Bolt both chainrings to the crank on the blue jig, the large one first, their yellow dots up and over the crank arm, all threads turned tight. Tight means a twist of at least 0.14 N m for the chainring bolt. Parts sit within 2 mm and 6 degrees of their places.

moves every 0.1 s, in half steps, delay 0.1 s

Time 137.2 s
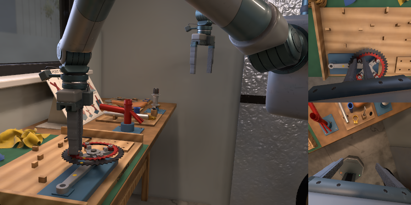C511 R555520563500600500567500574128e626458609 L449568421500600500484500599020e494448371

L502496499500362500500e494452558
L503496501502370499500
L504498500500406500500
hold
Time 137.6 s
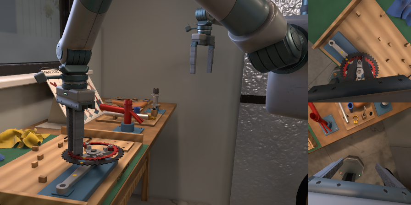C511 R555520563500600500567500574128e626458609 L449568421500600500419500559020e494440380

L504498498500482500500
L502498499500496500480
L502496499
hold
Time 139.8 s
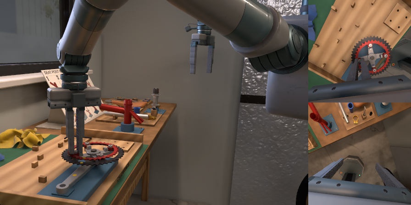C511 R555520562500600500567500574128e626458609 L449568421500600500594500534010e495461361

L503496501501640502500
L503496501501640502500e499528489
L503496501500640500500
L503496501500642500500
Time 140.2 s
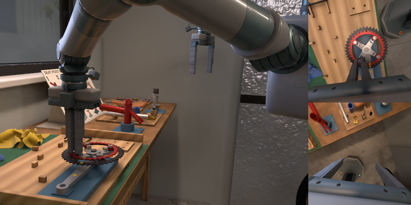C511 R555520562500600500567500574128e626458609 L449568421500600500584500446010e496466358

L503496501501640502500
L503496501501640502500
L504496500501640502500
L504496500501642502500e500516496
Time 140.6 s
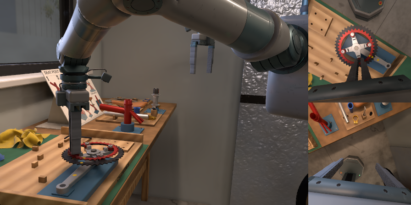C511 R555520563500600500567500574128e626458609 L449568421500600500519500402010e496471356

L504496500501642502500
L504496500500634500510
L504496500500596500500
hold
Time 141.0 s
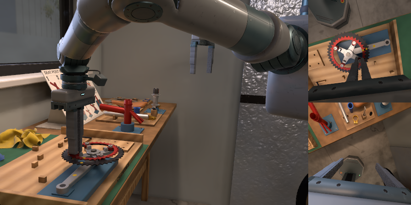C511 R555520563500600500567500574128e626458609 L449568421500600500452500412020e496473355

hold
L502498499500498500500
L502498499500456500500
L504496498500412500500
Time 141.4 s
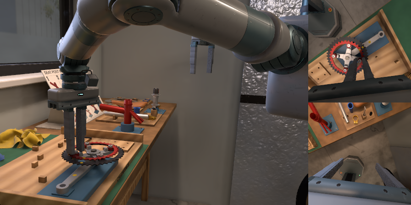C511 R555520563500600500567500574128e626458609 L449568421500600500442500419020e496473355

L504496498500380500500
L504496498500366500500
L504496498500362500500
L504496500500362500500e495476513
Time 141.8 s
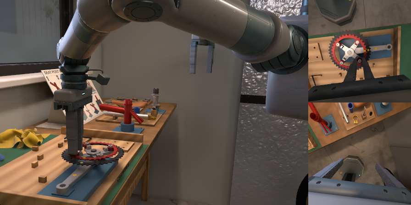C511 R555520563500600500567500574128e626458609 L449568421500600500504500400020e496471356

L504496500500362500500
L504498500500362500500
L504498498500362500500e496472515
L502496499500362500500
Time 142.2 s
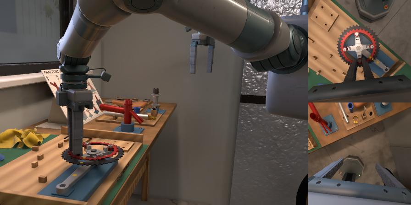C511 R555520563500600500567500574128e626458609 L449568421500600500581500441020e496467358

L502496499500360500500
L504498498500360500500e496470520
L504496498500360500500
L504496500500362500500
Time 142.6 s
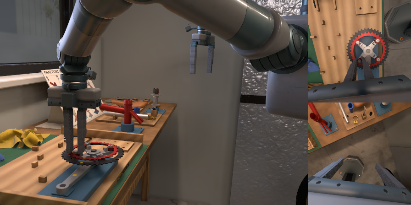C511 R555520563500600500567500574128e626458609 L449568421500600500600500507020e495462360

L503496501500362500500e494466525
L503498501502362499500
L502498499502362499500e494462529
L504498498500362500500
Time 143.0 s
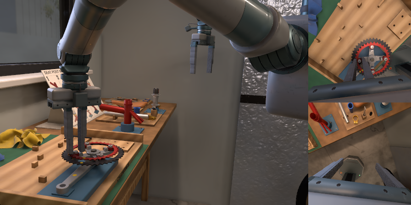C511 R555520563500600500567500574128e626458609 L449568421500600500557500582020e495457364

L502496499500360500500
L504496500500360500500e493460538
L503496501502360499500
L502496499500370500500e494458545
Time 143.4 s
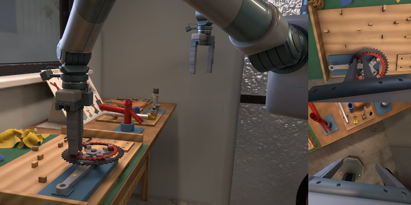C511 R555520563500600500567500574128e626458609 L449568421500600500480500598020e494449370

L502496499500406500500
hold
hold
L504498498500496500480
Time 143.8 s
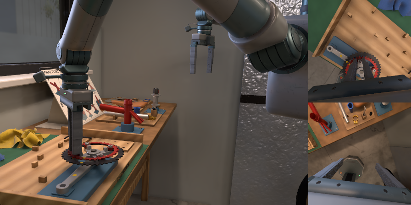C511 R555520563500600500567500574128e626458609 L449568421500600500443500582020e494445374

hold
hold
hold
hold
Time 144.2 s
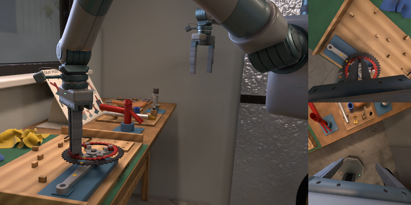C511 R555520563500600500567500574128e626458609 L449568421500600500442500582010e494445374

hold
hold
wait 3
L504498498501544502500
L504498498501588502500e500534471
